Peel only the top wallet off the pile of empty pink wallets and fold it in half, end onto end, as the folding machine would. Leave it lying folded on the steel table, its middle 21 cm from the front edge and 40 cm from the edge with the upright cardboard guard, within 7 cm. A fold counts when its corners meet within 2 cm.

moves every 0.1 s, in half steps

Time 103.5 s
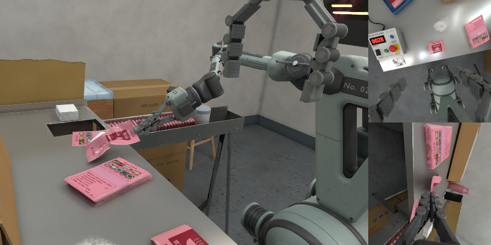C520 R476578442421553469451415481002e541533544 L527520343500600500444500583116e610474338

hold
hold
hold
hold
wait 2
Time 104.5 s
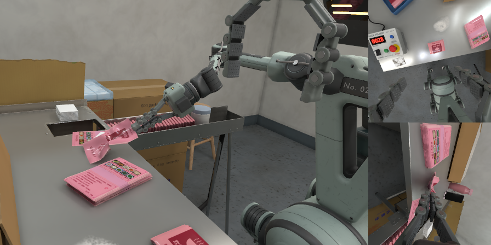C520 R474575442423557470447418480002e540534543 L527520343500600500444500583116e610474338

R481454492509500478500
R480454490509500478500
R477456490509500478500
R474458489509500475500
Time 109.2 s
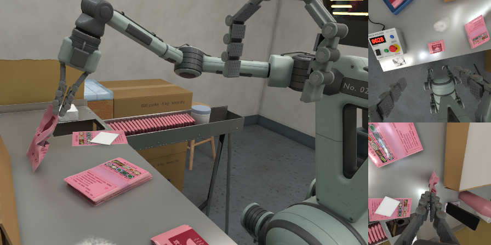C520 R431560420465593489411463473002e506536483 L527520343500600500444500583116e610474338

R496518498493502523500
R499520498492502529500
R502514499495500519500
hold
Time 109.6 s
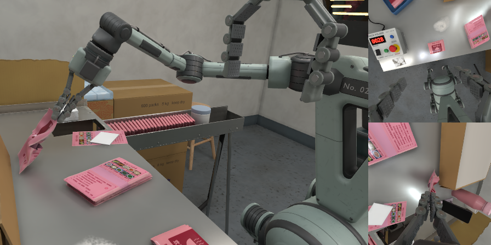C520 R430563419449585485418447477002e508542492 L527520343500600500444500583116e610474338

hold
hold
R500500500498500501500
R501498502500500500500
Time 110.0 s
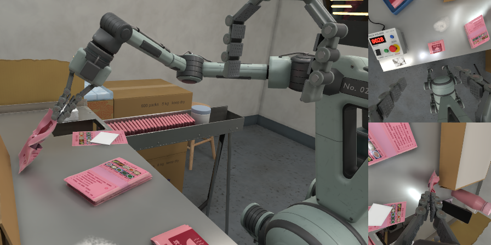C520 R430563419449585485418447477002e508542493 L527520343500600500444500583116e610474338

R504486505502498493500
R505472504505496486500e493472478
R506464505505496484500e492464473
R509464508507496482500
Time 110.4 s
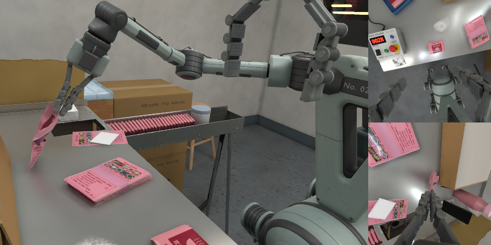C520 R431558420457589486415455473002e507537489 L527520343500600500444500583116e610473338

R515470513509494478500
R521472517509492473500
R526474521512490470500
R526476521512492470500
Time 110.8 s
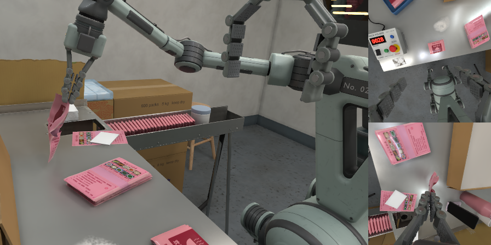C520 R436552424476597491410475466002e506530482 L527520343500600500444500583116e610474338

R528484516512496470500
R531494514512498470500
R531498511512498470500e505464461
R530500510512500470500e509450463
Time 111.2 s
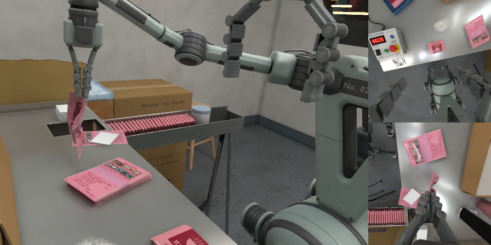C520 R442550427499600499408499462002e507522472 L527520343500600500444500583116e610474338

R526502511512500473500e512446463
R520510510512500476500e513452455
R513510507508500481500e514462449
R500512503e510484467
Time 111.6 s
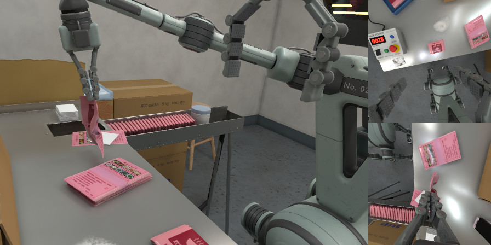C520 R447551429518598507409519463002e509512463 L527520343500600500444500583116e610474338

R490518497498502501500e500502493
R484522495498502507500
R478520491496500511500
R477516490495500514500
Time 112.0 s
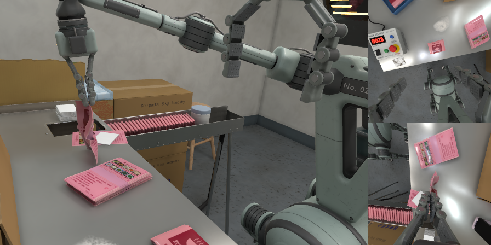C520 R444555428514599505408515463002e509513463 L527520343500600500444500583116e610474338

R475516491495500514500
R477522493492500516500
R481526492492500519500
R489518496494500512500
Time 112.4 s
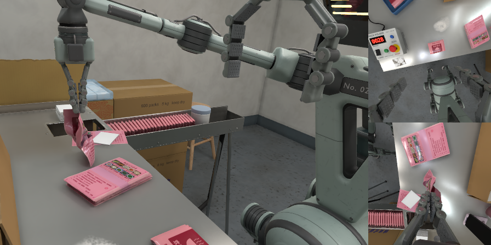C520 R439560426502600501407502462002e508515471 L527520343500600500444500583116e610474338

hold
R499500498
hold
hold
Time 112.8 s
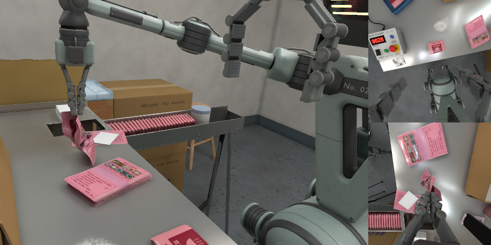C520 R438560426500600500407500463002e508515472 L527520343500600500444500583116e610474338

hold
R508478504502496496500
R519454508502492493500
R534442514504494495500
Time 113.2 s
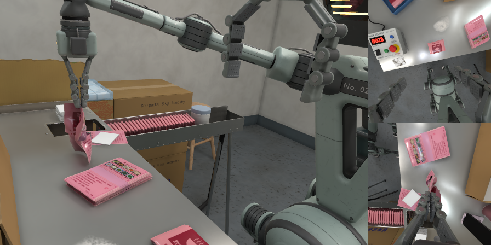C520 R441554427503600501409503459002e508513471 L527520343500600500444500583116e610474338

R547446522504498495500e510470545
R559466528
R570488532
R575500536
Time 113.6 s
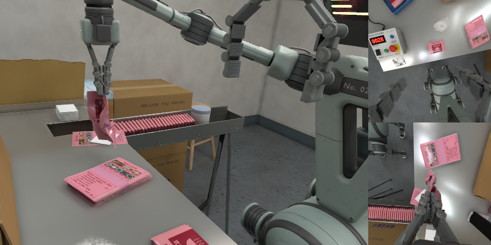C520 R455548433504600502409504459002e510510487 L527520343500600500444500583116e610474338

R575500536
R574498534
R573500532e519506564
R565506528
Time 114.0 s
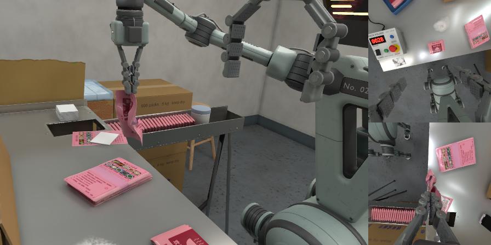C520 R471548440504600502409504459002e514512504 L527520343500600500444500583116e610474338

R555512526
R551516524
R549520521
R538542516
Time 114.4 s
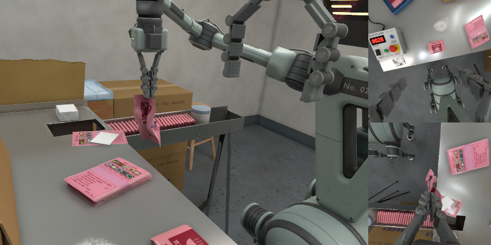C520 R481552445504600502409504459002e518516514 L527520343500600500444500583116e610474338

R524560512
R511544504
hold
hold
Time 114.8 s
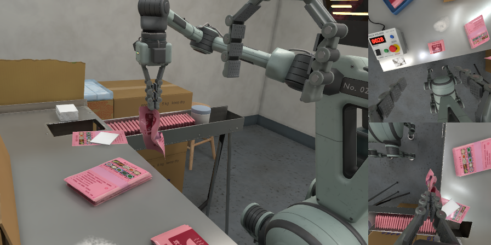C520 R484559446505600502409505459002e519519518 L527520343500600500444500583116e610474338

hold
hold
R500500500
hold
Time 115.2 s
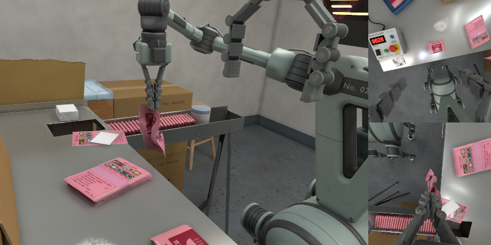C520 R484559446505600502409505459002e519519518 L527520343500600500444500583116e610474338

hold
R490484493 L488508517512490499496
R476470485498500501500e493482480 L477518533522480496493
R471464479e490474470 L472524536525476496500
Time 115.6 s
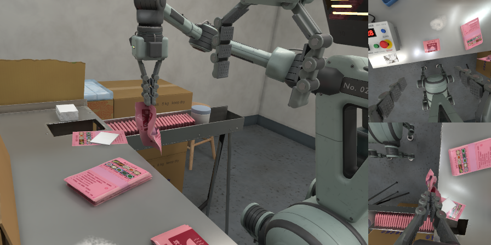C520 R480555444505600501409505459002e518517515 L523523347502599511436493576116e607476338

R473464481500500503500 L472522536525476496500
R474464482 L472518536525476496500
R472464484500500503500 L472520536526476498488
R473464481 L474522538526476498500
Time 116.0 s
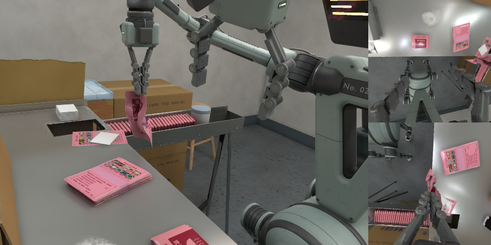C520 R474547440504600501409504459002e516513508 L518527356500596530423482561101e602482337

R473464481500500503500 L475520537525476496493e487520493
R474464482 L472518536525476496500e488518494
R474464482500500503500e497476470 L472520536526478498496
R473464481500500503500e500470467 L472520536526478498500
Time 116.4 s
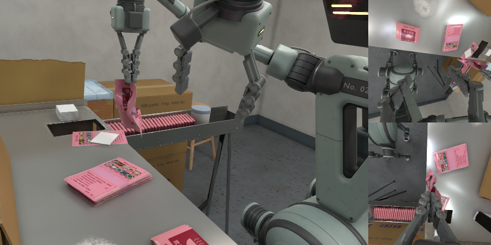C520 R468539436502600501409502459002e514508500 L512532364496588547413474541094e599487335

R473464481500500503500e502468466 L474520535525476496496
R474464482e502470463 L474520535525476496500
R474464482498500504500 L472520536526476498496
R474464482 L472520536526476498500
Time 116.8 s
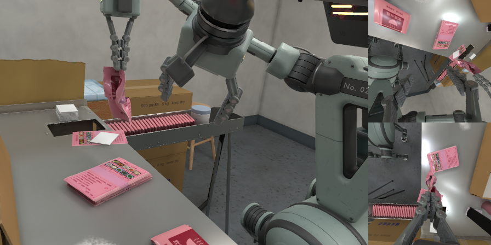C520 R462530432501600500409501459002e514502492 L505536372489578562406471519086e597493332

R475468484 L472518536525476496496
R484482489 L474520535525476496500
L473520534526476498496
R500500500 L471518535526476498500
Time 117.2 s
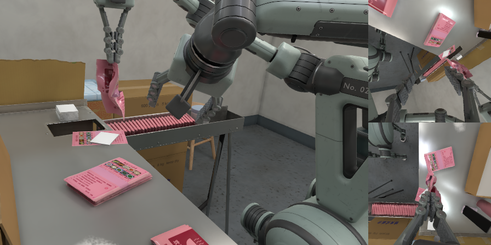C520 R460527430500600500409500459002e514499486 L499541380478565573404472496078e597498328

L472518536525476496496e500520487
L474520535525476496500e500520487
L473520534525476496497e500524487
L471520535526476498500
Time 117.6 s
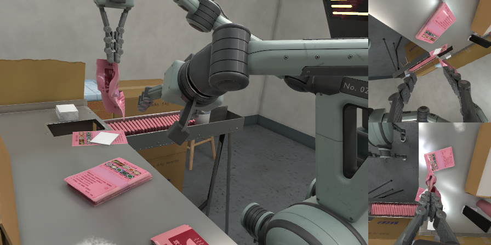C520 R460527430500600500409500459002e514499486 L493545388466551579406479474072e597503325

L471520535524476499496
L473520534523476497500
L474518535525478496496
L471520535526478498500
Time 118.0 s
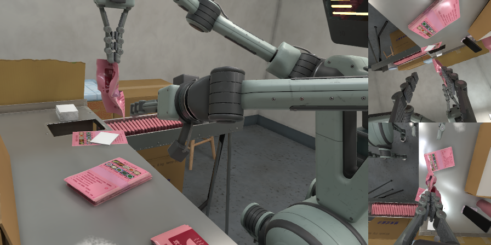C520 R460527430500600500409500459002e514499486 L487549396453537580412488454064e596511323

L471520535526476498496
L473518534525476496500
L476516531523478497500
L485512519514486499500
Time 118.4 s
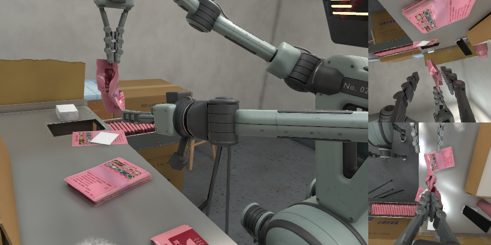C520 R460527430500600500409500459002e514499486 L481553403441525577421499439060e594521322

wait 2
L500498500500500500500
L500500500
hold
L498502504500500500494
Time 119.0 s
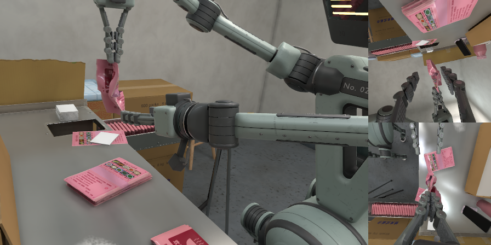C520 R460527430500600500409500459002e514499486 L481553403440524576421500438060e594523322

L484510525
L467520548500500500487
L461524560e452514549
L459524559500500500480
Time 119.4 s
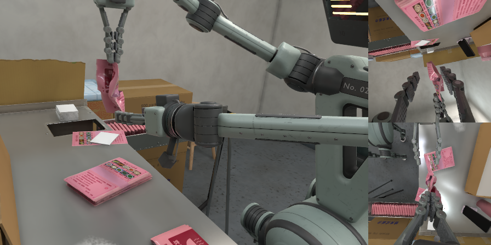C520 R460527430500600500409500459002e514499486 L475557412440524577421500438053e587525329

L461524558
L463524556500498500489
L468516544
L478510530
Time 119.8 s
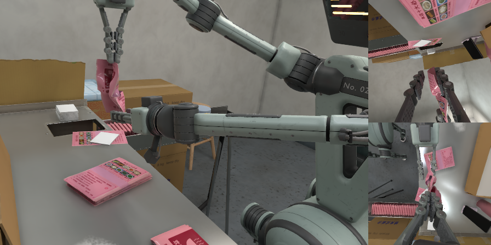C520 R460527430500600500409500459002e514499486 L467562424440524576421500438030e579530340

L488504514
hold
hold
L502500499500500500470
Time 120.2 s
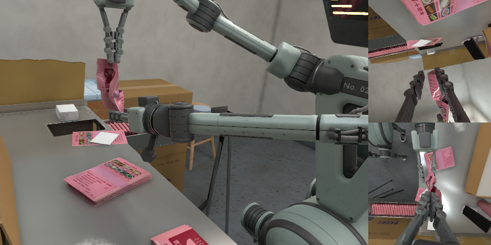C520 R460527430500600500409500459002e514499486 L466562426440524576422500438030e577530342

hold
L500500500
hold
hold
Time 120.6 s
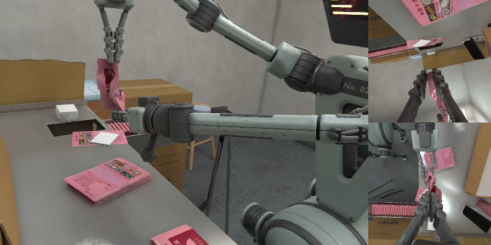C520 R460527430500600500409500459002e514499486 L466562425440524576422500438009e577530342

hold
hold
hold
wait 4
L500506500
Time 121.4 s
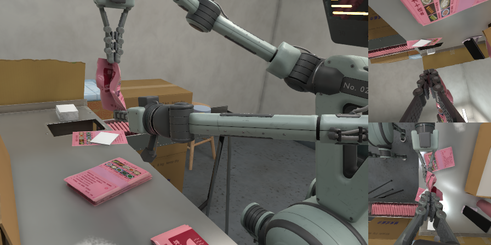C520 R460527430500600500409500459002e514499486 L466562425440524576422500438002e577530342

L500510497
L500512497
L502512499
L502514499
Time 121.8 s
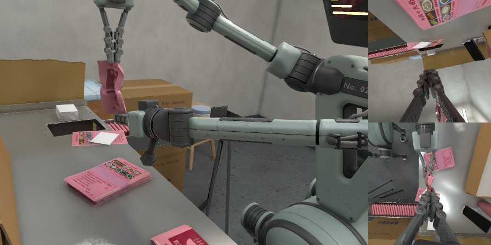C520 R460527430500600500409500459002e514499486 L466564425440524576421500438002e577532342

L502512499
L502508499
hold
hold
hold
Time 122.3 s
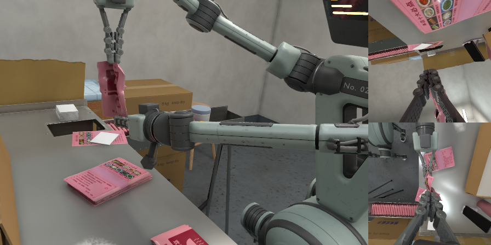C520 R460527430500600500409500459002e514499486 L466566425440524576422500438002e578533342

hold
R501498502500494500500 L498502501505500504500
R501498502500488500500e505492504 L498502501510500507500
R501500502500486500500 L498504501512500509500
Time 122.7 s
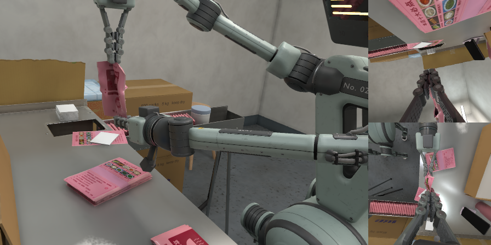C520 R460527430500600500411500454002e514499487 L466566425439519577421501438002e578538341

R504498502500486500500 L498504501511500511500
R504498502500486500500e505494506 L498504501513500510500
R504498502500486500500 L499504498512500509500
R504498502500486500500 L498504501512500509500
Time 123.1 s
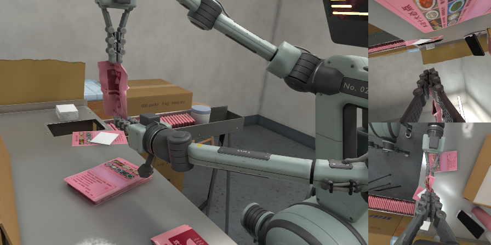C520 R461527430500600500417500445002e515498488 L466567426439507579421500439002e579548342

R502500503500488500500 L498504501512498509500
L499504498508498507500
R500498500500498500500
hold
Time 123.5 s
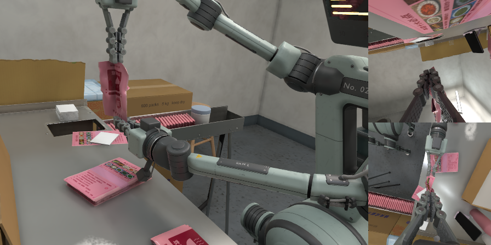C520 R461527431500600500419500441002e515498488 L465567426438501578422500438002e580555343

hold
L500500500500500500528
L500498500
hold
L500498500
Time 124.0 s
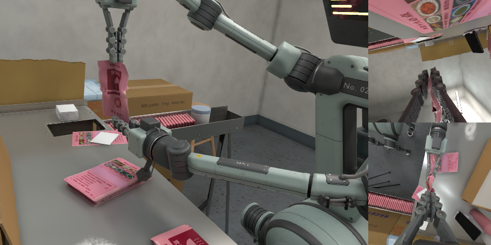C520 R461527431500600500419500441002e515498488 L465567426438501578422500438014e580555343

hold
hold
hold
hold
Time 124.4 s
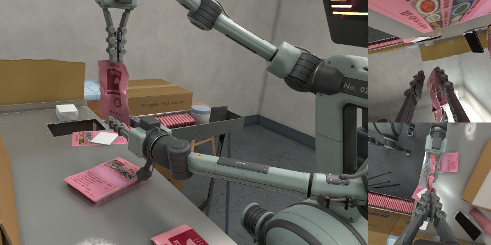C520 R461527431500600500419500441002e515498488 L465567426438501578422500438030e580555343

hold
hold
L500474497500500500520
L501446494
L501420494e497436482
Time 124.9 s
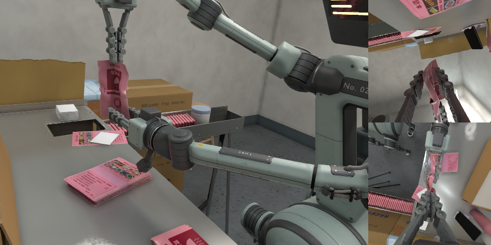C520 R461527431500600500419500441002e515498488 L465559425438501578422500438031e580551341

L500408500
L498402501
L498408504500500500485
L495436504
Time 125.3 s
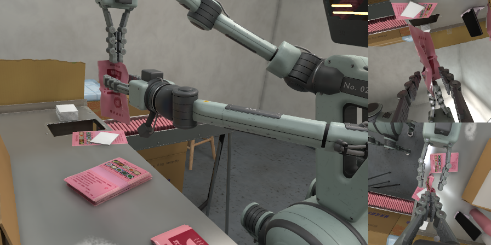C520 R461527431500600500419500441002e515498488 L465539425438502578422500438050e579536339

L495470509
L495492506
hold
L502500499500500500500
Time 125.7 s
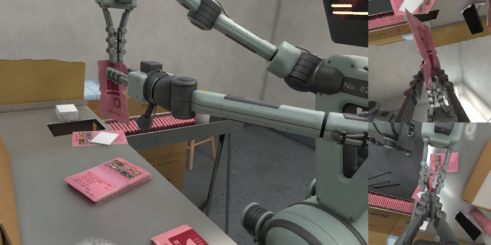C520 R461527431500600500419500441002e515498488 L464537426438502578422500438030e578533340

hold
hold
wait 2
L492500509500500500490
L485498519500500500484
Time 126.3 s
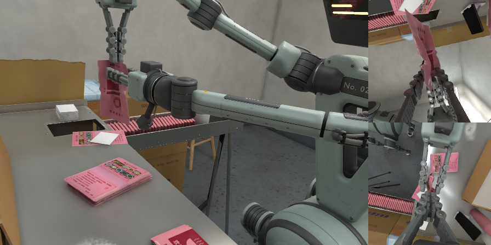C520 R461527431500600500419500441002e515498488 L464537427438502578422500438030e578533341

L483500523
L481500522500500500480
L482500519
L486500518500500500492
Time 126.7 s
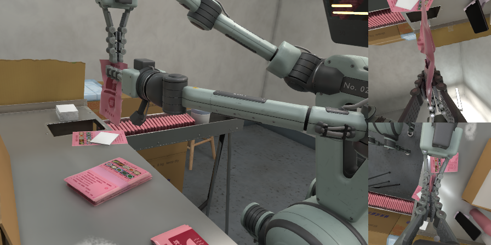C520 R461527431500600500419500441002e515498488 L460537432438502579421500438010e575533347

L493500513500500500495
L495500506
hold
hold
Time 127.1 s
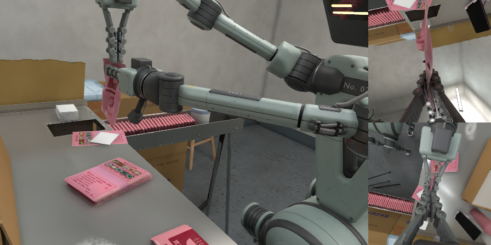C520 R461527431500600500419500441002e515498488 L459537433438502579421500438002e574533350

hold
hold
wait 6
L498500501500500500524
L500500500
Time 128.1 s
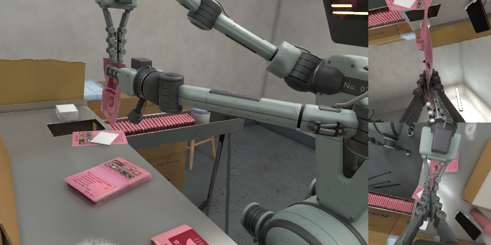C520 R461527431500600500419500441002e515498488 L459536433438502579421500438002e574533350

L503502498
L504512495
L504522495
L503528498
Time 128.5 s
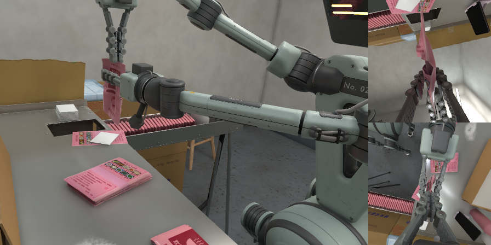C520 R461527431500600500419500441002e515498488 L459540433438502579421500438026e574535349

L502528499
L500520500
hold
L500500500
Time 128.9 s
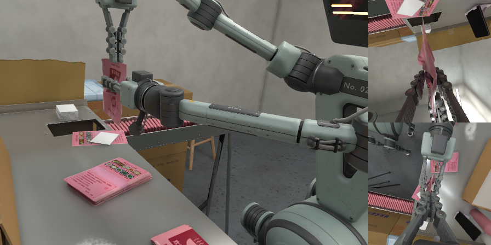C520 R461527431500600500419500441002e515498488 L459543433438502579421500438026e574538349

hold
hold
hold
L490500510
